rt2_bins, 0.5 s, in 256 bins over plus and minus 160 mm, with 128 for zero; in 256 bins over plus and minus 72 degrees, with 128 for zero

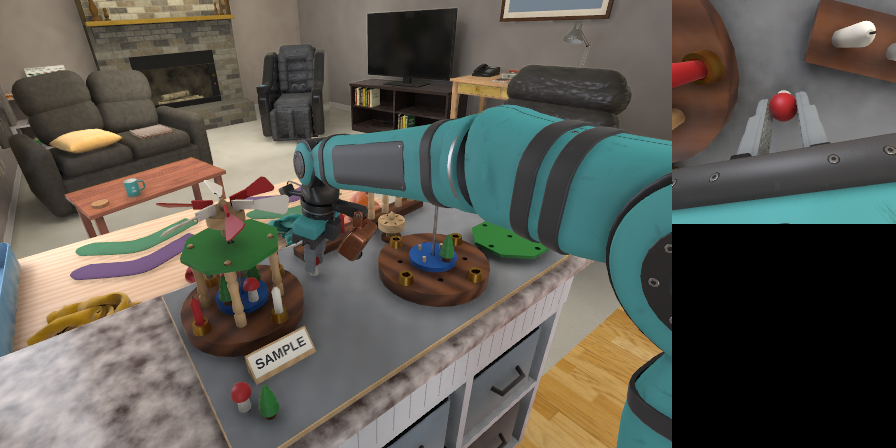R 692 -153 907, 15 5 -99, 35 -94 0, 26. Camera 177 256 1350, 64 -60 -48, -70 -71 -5

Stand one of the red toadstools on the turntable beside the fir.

0 112 109 191 128 128 147 212
